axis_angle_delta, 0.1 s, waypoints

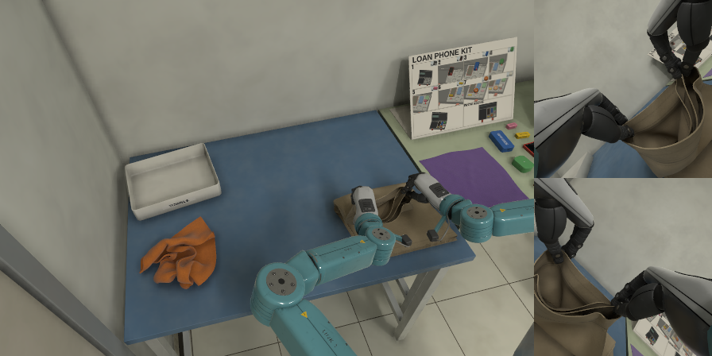R 651 -83 950, 59 9 -80, 79 12 59, 0, tips 15 42 125, 26 49 125, 5 50 125. L 659 61 940, 58 -10 -81, -80 13 -59, 0, tips 16 -40 125, 19 -53 126, 4 -47 126. Base. Camera 78 415 1781, 66 -11 -75, -23 -97 -6

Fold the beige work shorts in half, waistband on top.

right position: -1.7 0.1 -2.0; rotation: 0.25 -0.97 -0.03 1.3; thumb: 0.2 2.1 -0.8; index: -0.6 -1.3 -0.6; middle: 0.0 -0.6 -0.3
left position: -1.6 0.0 -1.9; rotation: -0.12 -0.99 0.00 3.7; thumb: 0.1 -2.3 -0.9; index: 0.1 1.5 -0.7; middle: 0.1 0.6 -0.3
base: 0.0 0.0 0.0
